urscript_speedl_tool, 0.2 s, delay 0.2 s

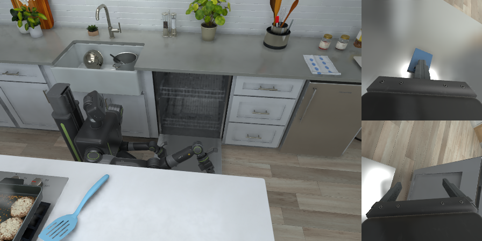R 185 1233 810, 45 77 -45, 22 -59 -78, 110. L -92 1637 1251, 69 71 -11, 11 -26 -96, 0. Camera 1853, 0 69 73, 100 1 0

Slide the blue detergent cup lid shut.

speedl(in_tool([0.000, 0.000, 0.000, 0.00, 0.00, 0.00]), a=5) # right
rq_move(0) # right
speedl(in_tool([-0.001, 0.002, -0.003, 0.00, 0.00, 0.00]), a=5) # left
rq_move(255) # left
